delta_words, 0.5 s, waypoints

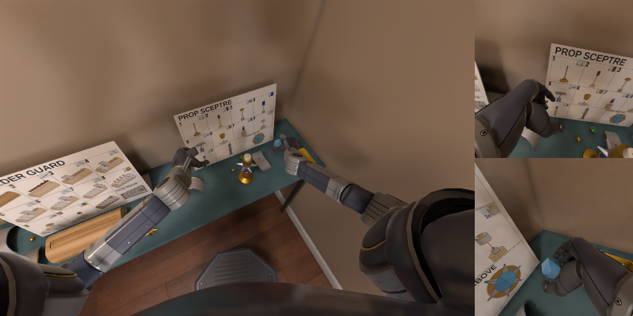R 200 727 535, -44 73 53, 76 0 64, 36, tips 15 11 124, 15 82 125, 6 43 74, -10 40 66, -21 39 60. L -135 575 367, 49 71 51, 73 -1 -69, 30, tips 15 -15 124, 15 -78 125, 6 -44 74, -10 -40 66, -21 -39 60. Base. Camera 1572, 0 85 53, 100 0 0

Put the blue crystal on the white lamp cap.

R right 0 close 11t500506500i500491500m500500499r500500499l500500500 L right 0 close 1t500499500i500500500m499500500r500500500l500500500 B500500500
